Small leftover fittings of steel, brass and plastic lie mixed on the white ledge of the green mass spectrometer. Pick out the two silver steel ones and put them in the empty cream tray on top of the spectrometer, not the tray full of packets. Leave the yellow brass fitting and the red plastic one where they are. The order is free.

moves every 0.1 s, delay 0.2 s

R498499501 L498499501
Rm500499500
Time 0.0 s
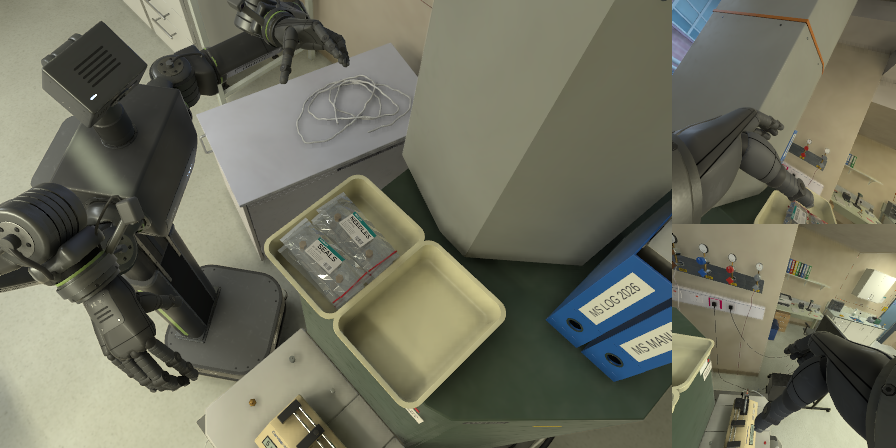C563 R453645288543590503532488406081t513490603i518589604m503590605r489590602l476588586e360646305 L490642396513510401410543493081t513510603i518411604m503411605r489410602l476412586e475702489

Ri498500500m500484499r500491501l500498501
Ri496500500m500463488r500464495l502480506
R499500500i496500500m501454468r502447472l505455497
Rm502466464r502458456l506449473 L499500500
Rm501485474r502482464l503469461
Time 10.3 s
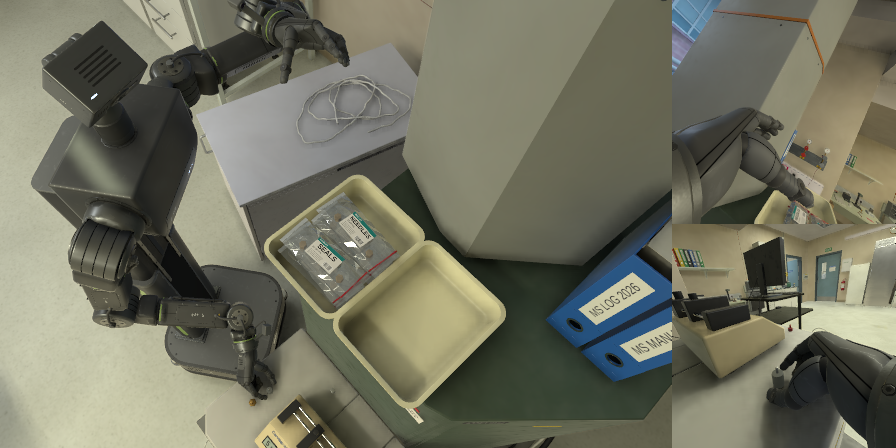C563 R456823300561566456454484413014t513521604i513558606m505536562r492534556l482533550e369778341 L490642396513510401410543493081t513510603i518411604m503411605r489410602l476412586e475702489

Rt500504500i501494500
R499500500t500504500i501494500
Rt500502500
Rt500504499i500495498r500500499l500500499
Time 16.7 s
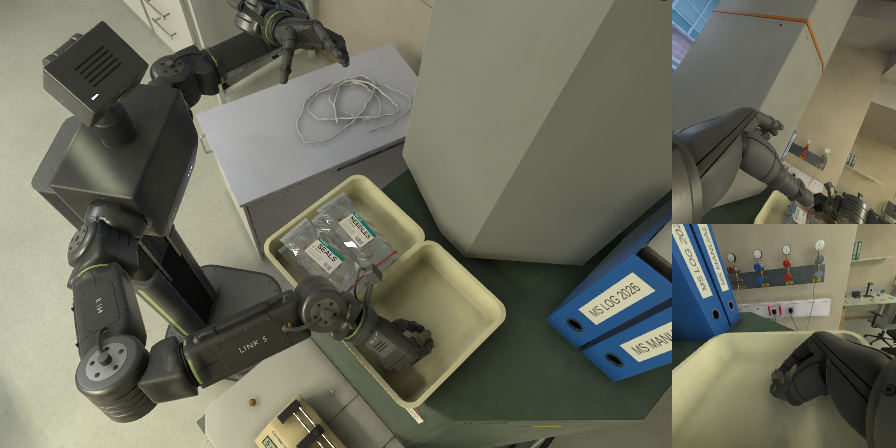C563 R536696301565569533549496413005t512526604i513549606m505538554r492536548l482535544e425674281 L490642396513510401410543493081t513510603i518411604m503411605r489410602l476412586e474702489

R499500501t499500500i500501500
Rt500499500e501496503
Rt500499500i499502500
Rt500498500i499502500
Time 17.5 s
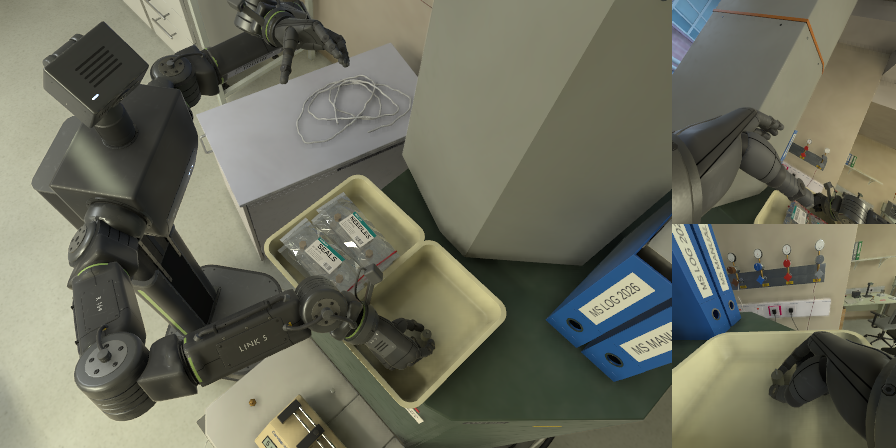C563 R536696301565569533549496413011t512522604i513553606m505538554r492536548l482535544e424673282 L490642396513510401410543493081t513510603i518411604m503411605r489410602l476412586e475702489

Rm500500503r500497504l500500502
R498499501m500499504r500498503l501500501
Rm500499503r500499503l501500501
Rm500500502
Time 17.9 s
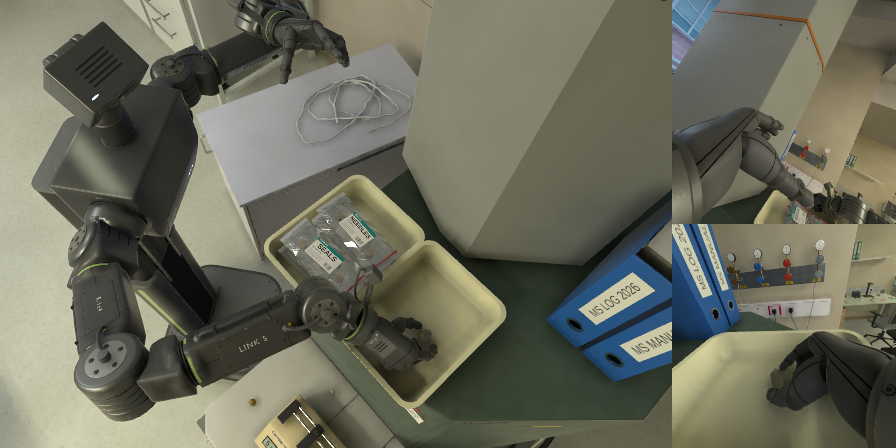C563 R536696301565569533549496413019t513518604i513561606m505537559r492534552l481534548e424673282 L490642395513510401410543493081t513510603i518411604m503411605r489410602l476412586e475702489

Rm500500501l500500501
Rr500500501l500500501
Rl500500501
hold
R498497500
R497492500
R496485499
R494478499
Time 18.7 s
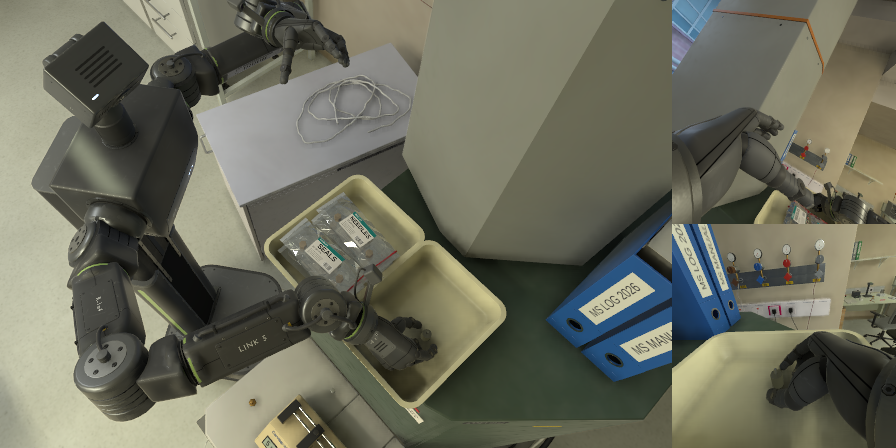C563 R536696301565569533549496413019t513518604i513561606m506537562r492533555l482533550e424673282 L490642395513510401410543493081t513510603i518411604m503411605r489410602l476412586e475702489

R488470496500499500500
R479461491501498499500
R466459484501497498500
R452466477502495497500
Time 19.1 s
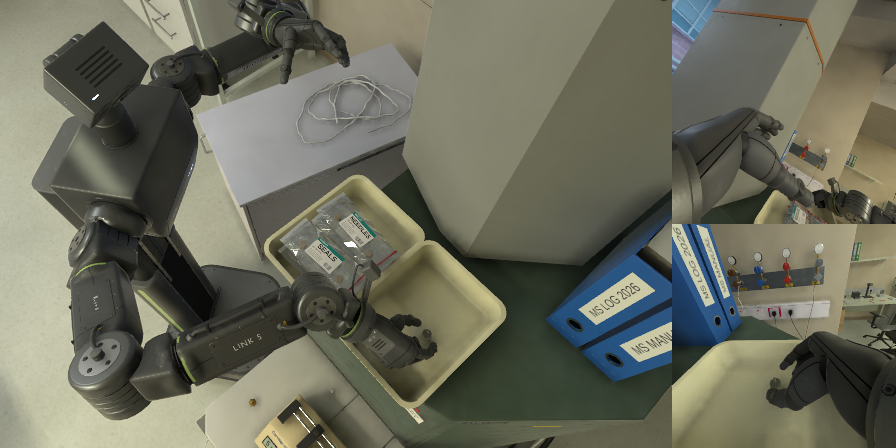C563 R534689300565569534549497413019t513518604i513561606m506537562r492533555l482533550e421671281 L491642396513510401410543493081t513510603i518411604m503411605r489410602l476412586e475702489

R442479472502494497500
R437493469502494497500
R437506469502493497500
R438517470502492496500
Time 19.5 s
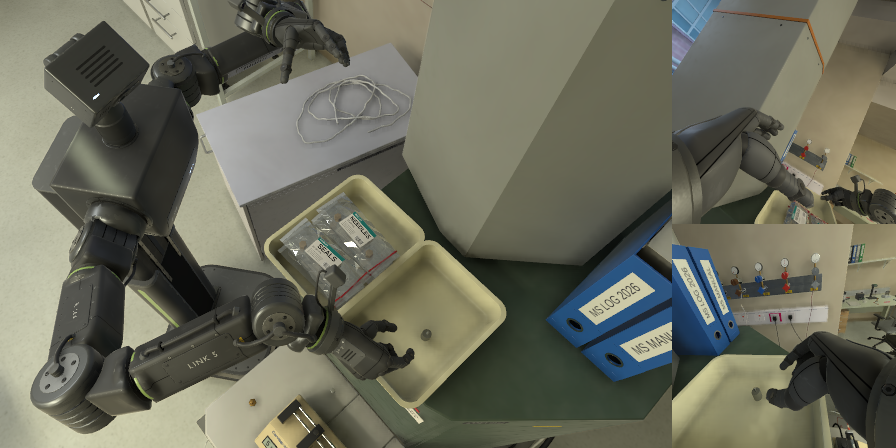C563 R518678292565566538553496415019t513518604i513561606m506537562r492533555l482533550e405676274 L490642396513510401410543493081t513510603i518411604m503411605r489410602l476412586e475702489

R441528474501491496500
R446539479500490496500
R453549485498490496500
R462558491497489496500e458565504
